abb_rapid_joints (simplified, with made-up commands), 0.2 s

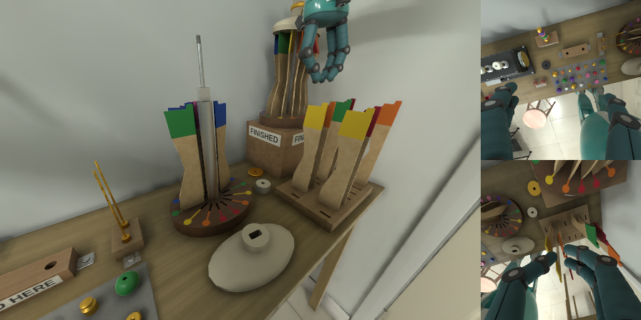R joints 105 69 -82 80 -74 101 -60, 504 -320 1061, -14 -7 -99, 6 -100 6, 9, tips 0 -14 145, 12 12 146, -12 12 146. L joints 94 97 -54 121 -63 102 -39, 340 322 1127, 1 -1 -100, 0 -100 1, 126, tips 0 75 145, 12 -74 147, -12 -74 147. Torso joints 472. Base. Head -19 27. Camera 194 -30 1053, 84 -29 -45, -32 -95 0
T_ROB_R: MoveAbsJ [104.7,68.9,-82.1,79.7,-73.9,101.5,-59.6], v10, fine, tool0;
T_ROB_R: g_MoveTo 9.2;
T_ROB_R: Set_thumb [0.0,-14.0,145.1];
T_ROB_R: Set_index [11.5,12.3,146.1];
T_ROB_R: Set_middle [-11.5,12.3,146.2];
T_ROB_L: MoveAbsJ [93.6,97.5,-53.9,121.0,-63.4,102.1,-39.1], v10, fine, tool0;
T_ROB_L: g_MoveTo 126.1;
T_ROB_L: Set_thumb [0.0,75.1,145.4];
T_ROB_L: Set_index [11.5,-74.1,146.5];
T_ROB_L: Set_middle [-11.5,-74.1,146.5];
Set_torso [472.2];
Set_base [0.0,0.0,0.0];
Set_head [-18.9,27.0];

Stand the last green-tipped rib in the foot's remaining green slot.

T_ROB_R: MoveAbsJ [102.6,72.3,-82.4,78.2,-76.8,100.6,-75.7], v300, fine, tool0;
T_ROB_R: g_MoveTo 9.4;
T_ROB_R: Set_thumb [0.0,-13.4,145.1];
T_ROB_R: Set_index [11.5,12.1,146.0];
T_ROB_R: Set_middle [-11.5,11.8,146.1];
T_ROB_L: MoveAbsJ [93.5,97.4,-54.0,120.9,-63.5,102.1,-39.1], v10, fine, tool0;
Set_base [0.0,-0.1,0.0];
Set_head [-18.8,26.9];
